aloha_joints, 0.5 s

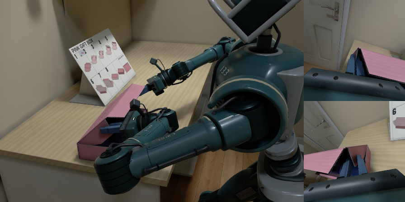R joints 66 68 -83 131 -161 34 79, 487 -147 926, 77 51 -40, 43 -86 -27, 19. L joints 74 38 -101 133 -8 -104 101, 473 132 931, 96 13 -23, 14 -99 4, 2. Torso joints 319. Base. Camera 42 874 1441, 31 -84 -44, -94 -33 -2
[1.283, 0.657, -1.755, 2.325, -0.146, -1.810, 1.771, 0.02, 1.156, 1.183, -1.440, 2.279, -2.804, 0.590, 1.375, 0.17, 0.319, 0.000, 0.000, 0.000]

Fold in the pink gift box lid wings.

[1.214, 0.608, -1.917, 2.255, -0.468, -1.882, 1.847, 0.00, 0.666, 1.158, -1.012, 2.268, -2.846, 0.508, 1.199, 0.17, 0.317, 0.000, 0.000, 0.000]
